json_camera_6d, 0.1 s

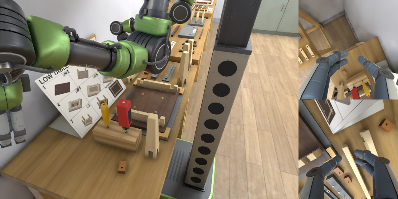R -131 -182 1147, -7 77 63, -74 -46 48, 31, tips 0 -25 146, 12 23 146, -12 23 146. L -282 74 389, -21 85 49, -62 -50 60, 24, tips 0 32 145, 12 -8 146, -12 -8 146. Base. Camera 1413, 0 -79 -61
{"right": {"position": [-0.131, -0.182, 1.147], "rotation": [-0.664, 0.436, -0.607, -0.744, -0.463, 0.482], "gripper": 0.031, "thumb": [0.000, -0.025, 0.146], "index": [0.012, 0.023, 0.146], "middle": [-0.012, 0.023, 0.146]}, "left": {"position": [-0.282, 0.074, 0.389], "rotation": [-0.751, 0.177, -0.636, -0.625, -0.503, 0.597], "gripper": 0.024, "thumb": [0.000, 0.032, 0.145], "index": [0.012, -0.008, 0.146], "middle": [-0.012, -0.008, 0.146]}, "base": [0.000, 0.000, 0.000]}

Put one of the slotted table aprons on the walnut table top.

{"right": {"position": [-0.155, -0.232, 1.213], "rotation": [-0.498, 0.526, -0.689, -0.861, -0.391, 0.324], "gripper": 0.031, "thumb": [0.000, -0.024, 0.145], "index": [0.012, 0.023, 0.146], "middle": [-0.012, 0.023, 0.147]}, "left": {"position": [-0.282, 0.074, 0.389], "rotation": [-0.751, 0.177, -0.637, -0.625, -0.503, 0.597], "gripper": 0.023, "thumb": [0.000, 0.032, 0.145], "index": [0.012, -0.009, 0.147], "middle": [-0.012, -0.009, 0.147]}, "base": [0.000, 0.000, 0.000]}
